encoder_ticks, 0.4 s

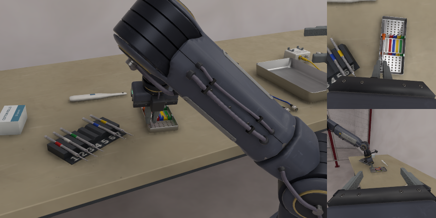R joints 0 -5 -1 135 91 50 31, 382 -57 1091, 50 85 -13, 85 -46 25, 110. L joints 53 32 55 104 121 -46 19, 513 314 881, 36 -5 -93, -14 -99 -1, 6. Torso joints 444. Camera -274 605 1349, 82 -34 -46, -37 -93 3
2044,1994,2041,3589,3084,2612,2398,110,2652,2413,2670,3228,3421,1527,2267,6,444

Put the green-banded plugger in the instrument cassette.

2044,1994,2041,3589,3084,2612,2398,110,2658,2400,2683,3223,3440,1514,2257,8,444
